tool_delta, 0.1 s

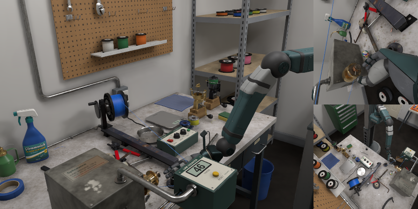R 33 620 871, -74 -4 -68, -52 67 53, 35, tips 15 22 124, 21 72 125, 4 72 125. Base. Camera 1546, -1 37 93, 100 3 0

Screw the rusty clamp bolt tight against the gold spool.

R488484499509495474499t500500500i500500500m500501499 B500500500
